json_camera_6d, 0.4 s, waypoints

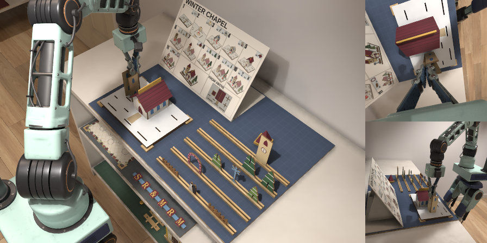R -174 -184 1382, 0 64 77, -75 51 -42, 3. Base. Camera 1914, 0 -64 -77
{"arm": {"position": [-0.174, -0.184, 1.382], "rotation": [0.660, 0.576, -0.482, -0.751, 0.508, -0.422], "gripper": 0.003}, "base": [0.000, 0.000, 0.000]}

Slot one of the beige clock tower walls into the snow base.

{"arm": {"position": [-0.174, -0.180, 1.386], "rotation": [0.660, 0.576, -0.482, -0.751, 0.509, -0.420], "gripper": 0.000}, "base": [0.000, 0.000, 0.000]}
